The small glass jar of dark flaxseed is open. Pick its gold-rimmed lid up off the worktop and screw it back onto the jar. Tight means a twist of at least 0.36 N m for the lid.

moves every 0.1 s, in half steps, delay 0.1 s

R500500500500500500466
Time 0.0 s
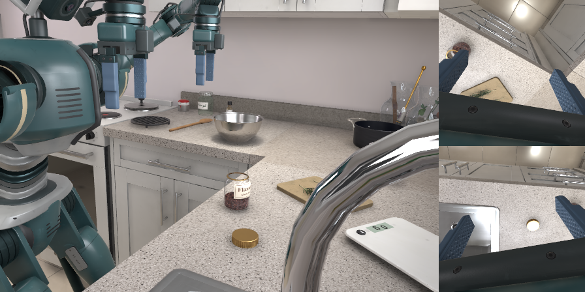C516 R460531411499600500516501599110e422489348 L490529494500600500517500599110e463489563

R507506500
R519514500500498500500
R536526499500494500500
R552538500500492500500
R567550500500492500500
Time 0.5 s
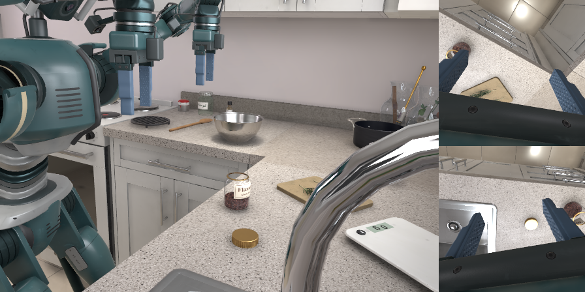C516 R466535411499600500513500599076e425491348 L490529494500600500517500599110e463489563

R575556501500490500500e542518515
R580560501501490498500e543518518
R581560499501490498500e545522519
R581562499501488498500
R578562500499488497500
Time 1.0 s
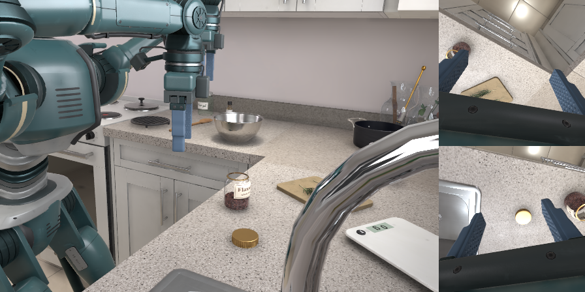C516 R487551411499600500504500600076e437496353 L490529494500600500517500599110e463488563

R577566499499490497500
R574568500501490498500
R571570500501490498500
R567574500498490499500e539532532
R558574499498490499500
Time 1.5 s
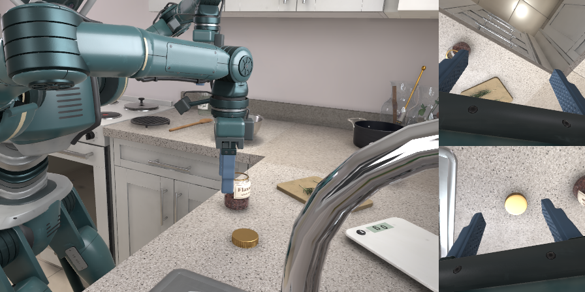C516 R506570411499600500494500600076e450506360 L490529494500600500517500599110e463488563

R548568500501494498500
R533554500501498498500
R521538501
R512520500
R504508500
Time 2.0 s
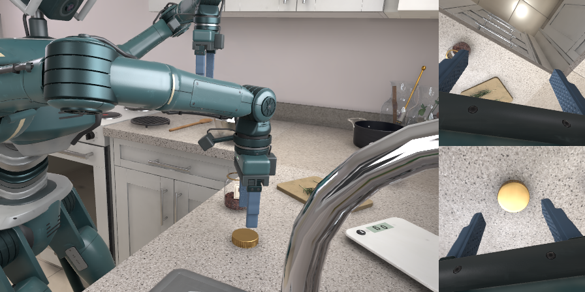C516 R516585411500600500490500599076e457515366 L490529494500600500517500599110e463489563

hold
hold
R500502500
R500512500
R497528501
R499544502
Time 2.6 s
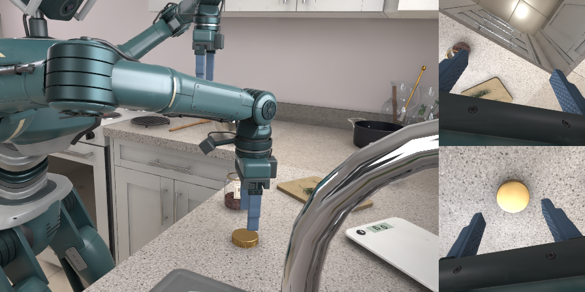C516 R516587411500600500490500599076e458516366 L490529494500600500517500599110e463489563

R499552502
R498546503
R499532502
R499516502
hold
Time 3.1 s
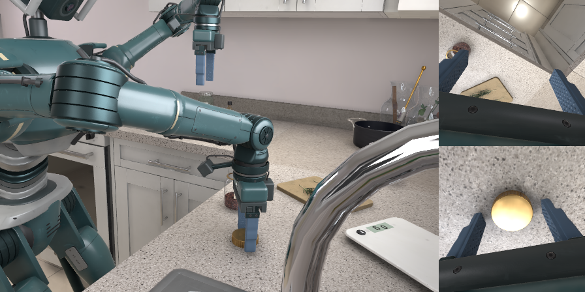C516 R516599412500600500490500599076e459522367 L490529494500600500517500599110e463489563

R500500500
R500500500500500500466
hold
hold
hold
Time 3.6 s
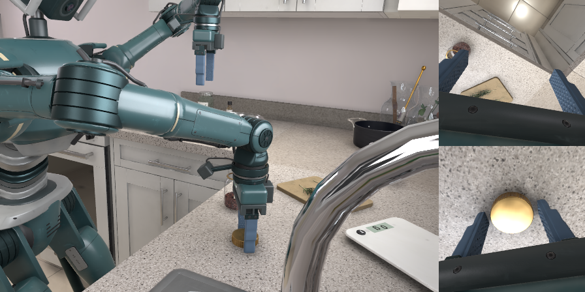C516 R516599412500600500490500599062e459522367 L490529494500600500517500599110e463489563

hold
hold
hold
hold
R501486506
R499470513
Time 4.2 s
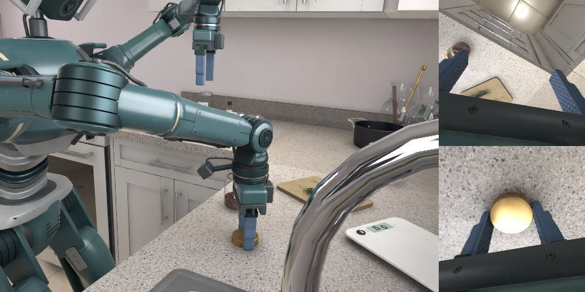C516 R516599412500600500490500599052e459522367 L490529494500600500517500599110e463489563

R497450524
R497434534e504462517
R498426544500498500500e506456525
R497420553
R495424563500498500500
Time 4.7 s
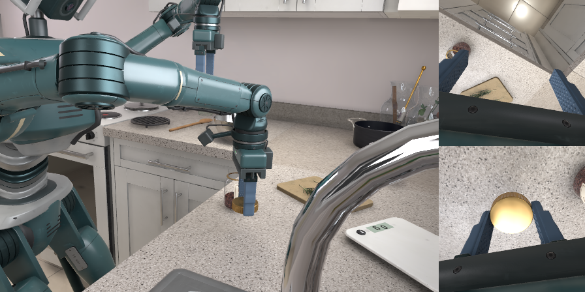C516 R515583421500600500489500599052e460514370 L490529494500600500517500599110e463488563

R497434572500496500500
R497456583
R496478592
R497496586500498500500
R497508572
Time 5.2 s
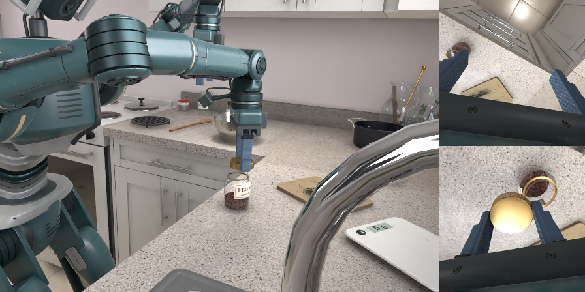C516 R514570443500600500487500599052e464507384 L490529494500600500517500599110e463489563

R499518547
R500522522
R500516507
hold
hold
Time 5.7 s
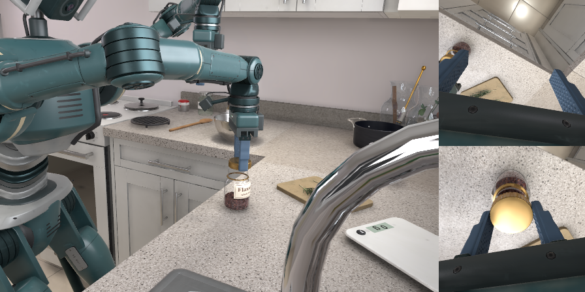C516 R514574452500600500486500599052e467510393 L490529494500600500517500599110e463489563

hold
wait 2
R498500499
R495502497
R494504498
R497508501e498498499
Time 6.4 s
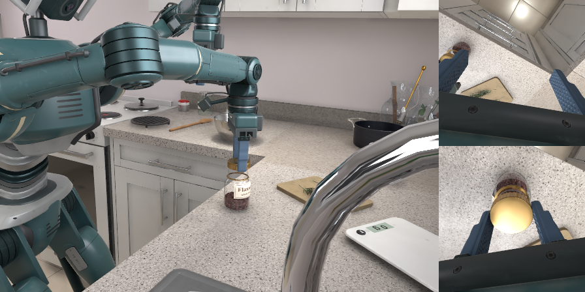C516 R513574452500600500486500599052e467510392 L490529494500600500517500599110e463489563

R500510500e501498503
R500510500
R500512500
R500512500
R500510500
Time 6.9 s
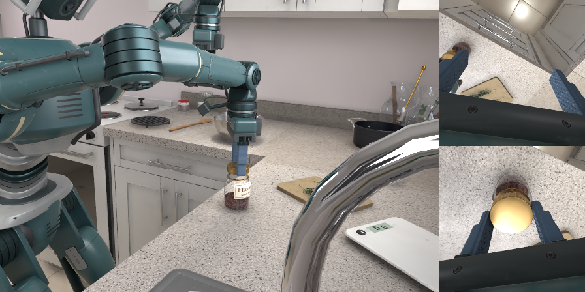C516 R513577452500600500486500599052e467510392 L490529494500600500517500599110e463488563

R500510500
R500512500
R500500500
hold
hold
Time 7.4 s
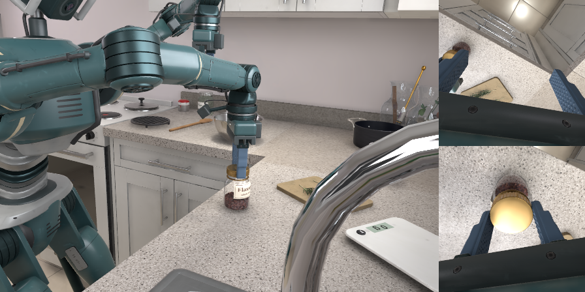C516 R513578452500600500486500599052e467511392 L490529494500600500517500599110e463488563

hold
hold
hold
R500506500 L493516496490486505488
R500510500500504500500 L488534490479472510500
R500512500500518500500 L484550488471460515500
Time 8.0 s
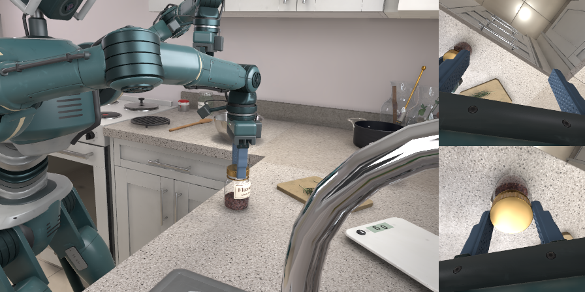C516 R513578452500600500487500599052e467511392 L489531493498600495510505599102e463489564

R500512500500538500500 L482560484468452517500
R500512500500562500500 L483560482465450518500
R499512502502580501500 L483558482462450519500
R501512503502588501500 L483558482462450519500e464554553
R501512503502588501500 L485558483462450519500
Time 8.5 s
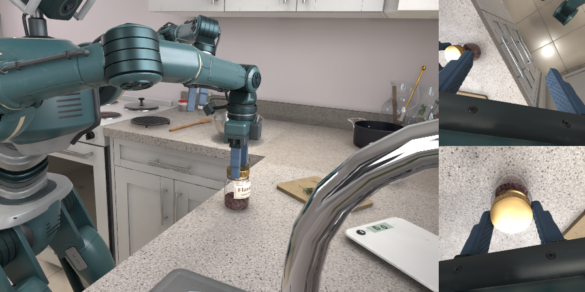C516 R513578451500600500538500592052e467510393 L484547489492591460463534586098e458503577

R499512502502588501500 L487556483462450519500
R500512500502590501500e498488506 L489558484464450520500
R501512503502590501500e497486508 L493558481465450518500
R502512501502590501500e498492506 L498556480465448518500
R502512501502590501500e497492505 L502554478463448517500
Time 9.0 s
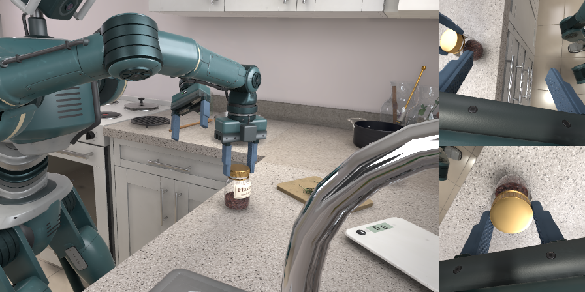C516 R513578452500600499594500534052e467506395 L481563484504572430423547543098e447518589

R500512500500584500500 L508550477466452516500
R500512500501560498500 L507534481475466513500
R500512500502534501500 L508516488486482508500
R502512501500522500500 L507510493491490504500
R502512501501520498500 L507510493492490505500e507512497
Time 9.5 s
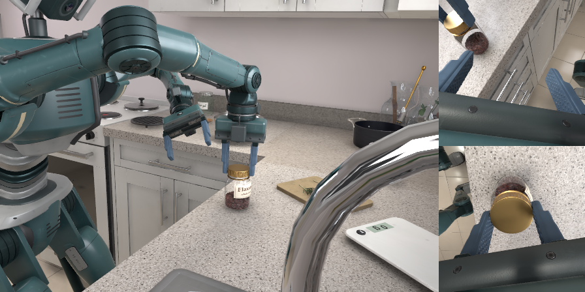C516 R513578452500600500598500478052e466504396 L482573479521555419410543505098e443525592

R501512498502520501500 L507510493492488505500e506514499
R501512498500520500500 L506510494493488503500e504512500
R501512498500520500500 L507510493492490505500e507514497
R501512498500518500500e501506498 L505512492492492505500e503526499
R501512498500518500500e502506497 L507510493492490505500e497540501
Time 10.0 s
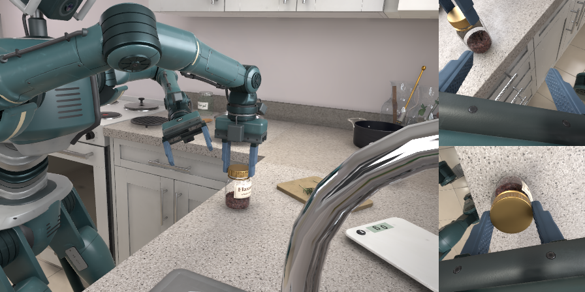C516 R513578452500600500592500461052e466503397 L484576477528550418408539493098e445529591

R501512498500518500500e499496502 L505508492493490503500e494542501
R501512498500514500500 L504508490496494502500e496542500
R501512498500512500500 L505506492496494502500e491548499
R501512498500512500500 L508506498496492502500e484548499
R501512498500512500500 L507506497496494502500e484546499
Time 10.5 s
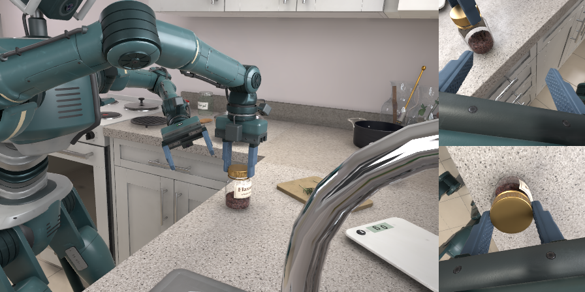C516 R513578452500600500586500448052e465502397 L485578475533547418408536484098e444540591

R501512498500512500500 L505504492494496501500e488548492
R501512498500510500500 L506504490494494501500e485556490
R501512498500510500500 L509504496496492502500e479554492
R501512498500512500500 L508504498495492504500e481546493
R501512498500512500500 L508506495495492504500
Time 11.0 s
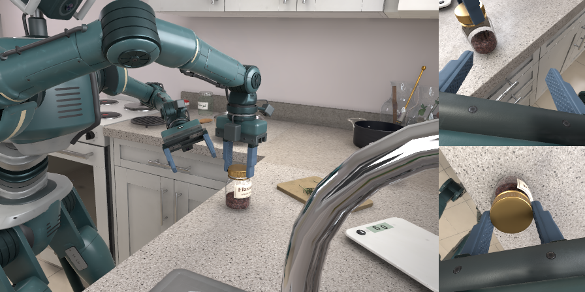C516 R513578452500600500580500440052e465502398 L487579474537544418409533477098e439554589

R501512498500512500500 L508506495496492502500e488534490
R501512498500512500500 L508504495494494501500e484536488
R501512498500512500500 L508504495494494501500e485536486
R501512498500512500500 L507504493496494502500e488536485
R501512498500510500500 L506504494495494504500e486534484
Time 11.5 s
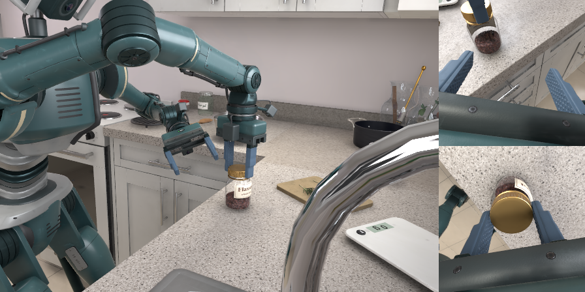C516 R513578452500600500573500431052e465501398 L489580473541540418410530469098e435564586

R501512498500516500500 L510506492492490505500e480550475
R501512498500538500500 L523508479484478506500e457602437
R501512498500558500500 L535512470476466511500e433640393
R502512497500568500500 L544514469473460513500e417638359
R502512497502572501500 L545514470471458515500e415614339
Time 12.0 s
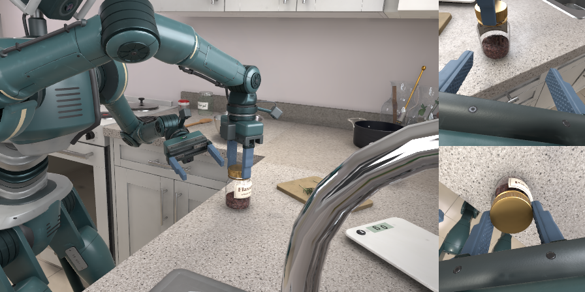C516 R513578452500600500545500411052e465500399 L494582468555532423416517448098e426586572

R502512497502576501500 L548514466473460516500e424586328
R501512498500582500500 L553518453483476508500e461554342
R501512498500588500500 L560522443493490503500e495530362
R501512498500588500500e500498504 L559522445e514514388
R499512497500586500500e500502500 L551518450e524504421
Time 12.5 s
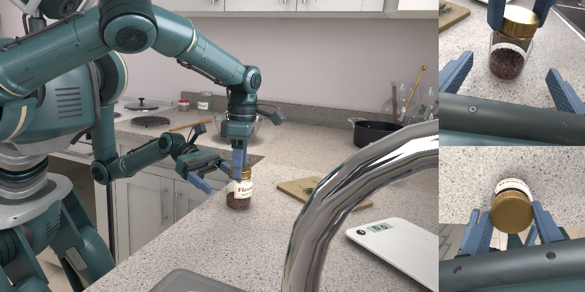C516 R513579452500600500471500404052e463496402 L509588456569526433430500428098e412606530

R499512497502578501500 L539514461
R499512497500562500500e503508495 L527510472
R499512497499536502500 L514506485
R499512497 L505502496
hold
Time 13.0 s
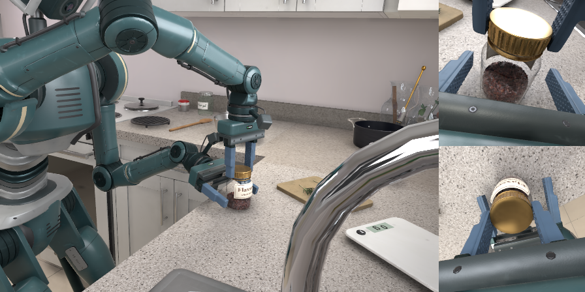C516 R514579452500600500427500432052e463496402 L516591448569526433430500428098e418607517

hold
R498512499500500500500 L504500505500500500472
L507500507500500500460
L507502504500500500460
L503502502500500500464
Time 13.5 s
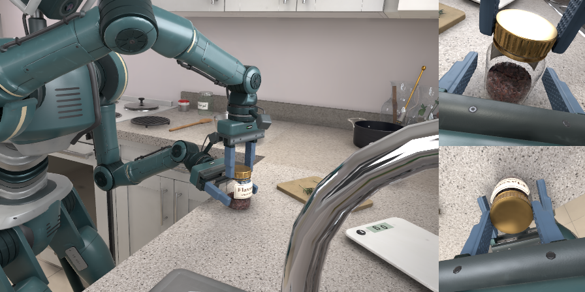C516 R514579452500600500426500432052e463496402 L517590449569526433430500428083e418607518

hold
hold
hold
hold
hold
R499512497500514500500
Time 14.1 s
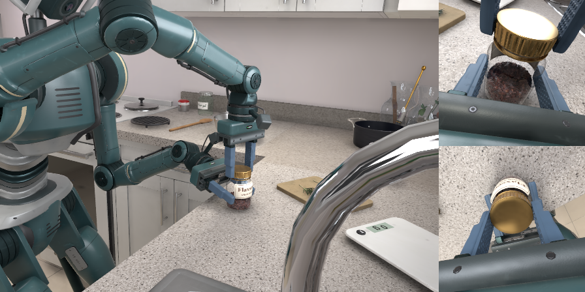C516 R514579452500600500426500432052e463496402 L517590449569526432430500429061e418607518

R499512497500530500500
R499512497499536502500
R499512497499538502500e503506499
R498512496500538500500e504510490
R498512496500538500500
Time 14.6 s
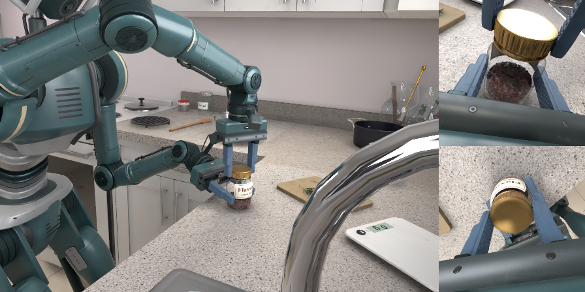C516 R514579452500600500410500456052e463496403 L517590449569526432430500429061e418607518

R498512496499538502500
R498512496499536502500
R498512496499528502500
R498512496499520502500
R498512496499516502500
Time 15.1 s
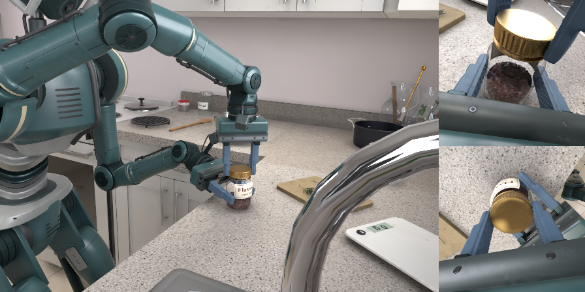C516 R514579452501600500401501485052e463495403 L517590449569526432430500429061e418607518

R498512496499514502500
R497512498499514502500
R497512498499516502500
R497512498499516502500
R498512496499514502500
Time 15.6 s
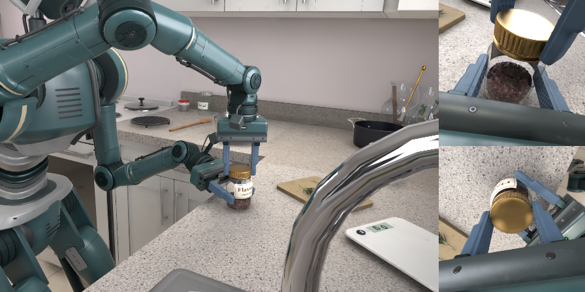C516 R514579452501600500400501498052e463495404 L517590449569526432430500429061e418607518

R496512495499514502500
R497512498500518500500
R502500501500498500500 L502500501500500500500
hold
hold
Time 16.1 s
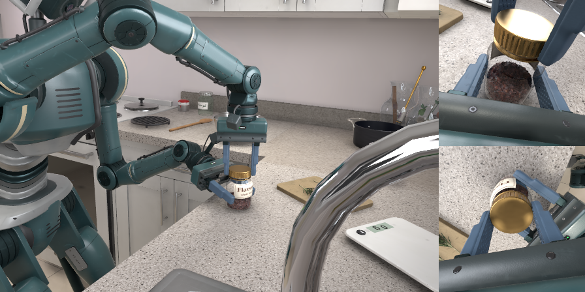C516 R514579452501600500400501502052e462494404 L517590449568526431428500430061e420607520

hold
hold
R499500497500508500500
R499500497500514500500
L500500500
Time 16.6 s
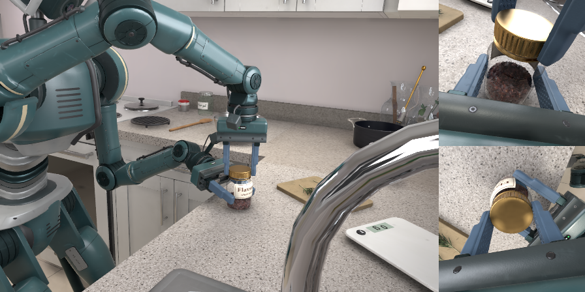C516 R514579452501600500400501504052e462494404 L517590449567526431428500430061e419607519

R502500501500508500500
hold
R500500500500508500500
hold
R500500500500510500500
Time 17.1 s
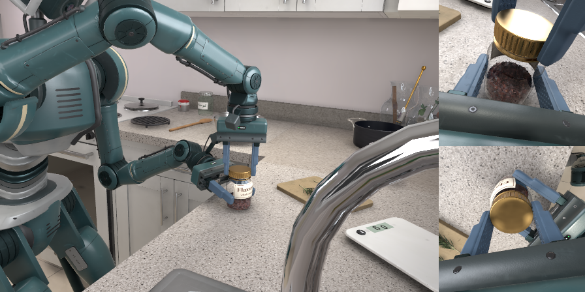C516 R514579452501600500400501506052e462494404 L517590449566526429427500432061e421607521

hold
hold
R500500500500502500515 L502500501500492500515
hold
L500502500
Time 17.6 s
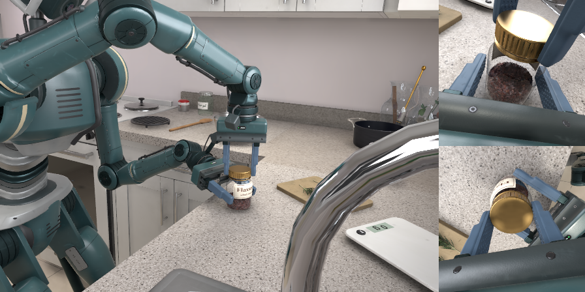C516 R514579452501600500400501507056e462494404 L517590449567526430428500431072e420607521

hold
R502498501500502500524 L498500503500498500524
R500488500 L488496511e480502494
R499472502 L475490524e465502492
R499450502 L457482541e446500496
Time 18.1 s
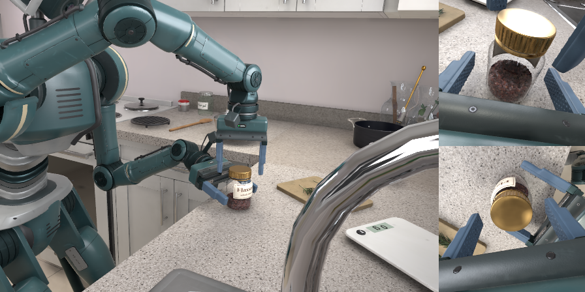C516 R514577452501600500400501509089e462493404 L515590451568526432429500429098e417607519

R500434500 L443478556e434498507
R498428499 L439478563e437496529
R498432499 L441478559
R500450500 L455482545
R502468501 L472488529
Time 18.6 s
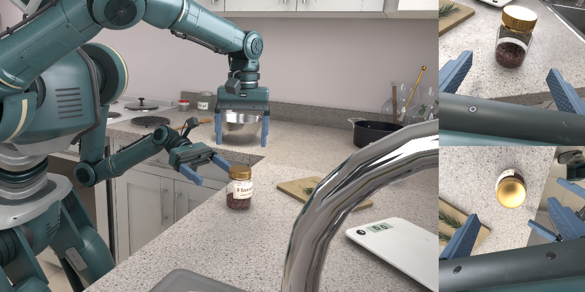C516 R514559452501600500400501509091e458487404 L500584466568526432429500429100e401606524

R500484500 L486494515
hold
hold
hold
hold
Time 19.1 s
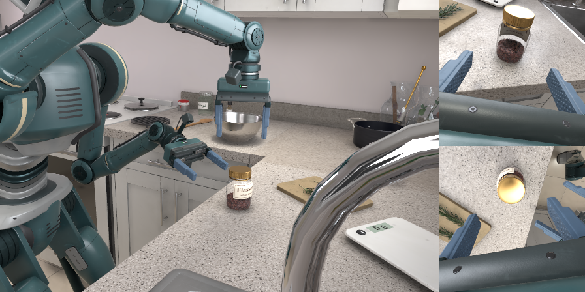C516 R514556452501600500400501509091e457485404 L498583469568526432429500429100e398605527

hold
hold
hold
hold
hold
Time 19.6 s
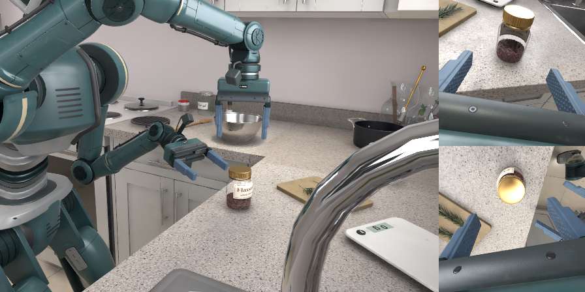C516 R514556452501600500400501509091e457485404 L498583469568526432429500429100e398605527

done
